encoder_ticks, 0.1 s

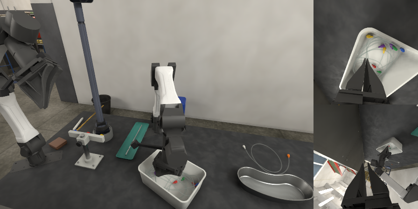R joints 49 -14 66 80 103 -33, 280 -145 375, 65 39 -65, -76 38 -53, 11. L joints 17 20 92 64 88 57, 387 158 74, 7 -5 -100, -64 76 -8, 3. Camera 777 -7 602, -81 33 -49, 38 92 0
2600,1889,2798,2958,3221,1677,11,2238,2273,3096,2771,3050,2697,3

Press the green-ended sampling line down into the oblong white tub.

2600,1889,2798,2958,3221,1677,11,2260,2243,3085,2819,3052,2824,0
